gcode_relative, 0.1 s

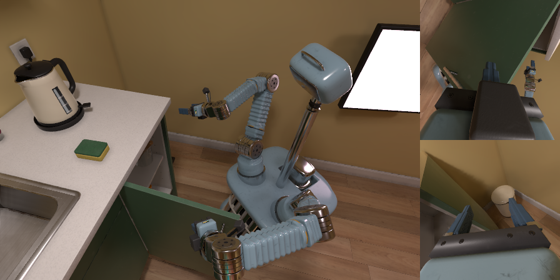R 284 -461 800, 34 -84 -42, -93 -26 -25, 80. L 553 114 842, -3 -71 -70, -19 -69 70, 0. Camera 690 388 1555, -37 -58 -72, -85 52 2

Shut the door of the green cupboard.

T1 G91 G1 X-1.4 Y0.0 Z0.3
T2 G91 G1 X-0.8 Y-1.0 Z-1.7
